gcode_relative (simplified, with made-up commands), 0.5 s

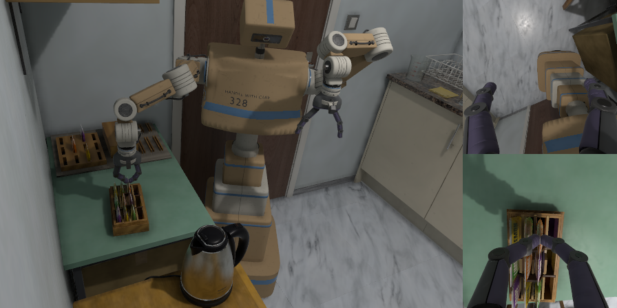R 403 -444 100, -20 -7 -98, -33 94 0, 0, tips 0 -7 145, 0 7 146. L 352 209 339, 0 0 -100, 0 -100 0, 126, tips 0 75 146, 0 -74 147. Base. Camera 1469 -153 937, -84 5 -54, 0 99 10

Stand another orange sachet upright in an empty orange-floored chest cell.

T1 G91 G1 X-0.8 Y0.0 Z-12.3
T1 M100 (thumb) 0.0 -14.9 8.3
T1 M100 (index) 0.0 21.8 15.9
